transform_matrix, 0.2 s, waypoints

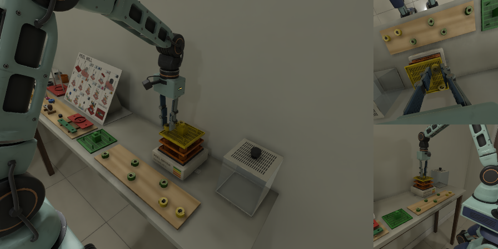R 520 50 994, 1 0 -100, 1 100 0, 30. Base. Camera 43 -376 1401, 69 49 -54, 62 -78 8
matrix: -1.000 0.009 0.006 0.520 0.009 1.000 -0.002 0.050 -0.006 -0.002 -1.000 0.994; gripper: 0.030
base: 0.000 0.000 0.000

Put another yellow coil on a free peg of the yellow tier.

matrix: -1.000 0.009 0.014 0.519 0.009 1.000 0.003 0.050 -0.014 0.004 -1.000 0.980; gripper: 0.027
